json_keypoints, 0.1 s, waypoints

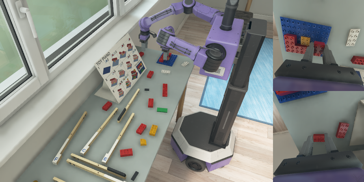R 611 -140 812, 0 0 -100, -1 100 0, 38. L 425 -125 783, 0 0 -100, -1 100 0, 30. Base. Camera 12 1337 1763, 31 -68 -66, -91 -41 -1
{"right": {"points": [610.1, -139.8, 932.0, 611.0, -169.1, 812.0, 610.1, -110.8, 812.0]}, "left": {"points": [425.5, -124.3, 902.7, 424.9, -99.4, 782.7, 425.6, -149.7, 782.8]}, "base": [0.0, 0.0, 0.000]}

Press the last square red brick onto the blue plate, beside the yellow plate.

{"right": {"points": [610.6, -140.3, 931.6, 611.3, -169.7, 811.6, 609.7, -111.4, 811.6]}, "left": {"points": [425.5, -123.3, 901.5, 425.2, -113.5, 781.5, 425.5, -133.9, 781.5]}, "base": [-0.2, 0.0, 0.000]}
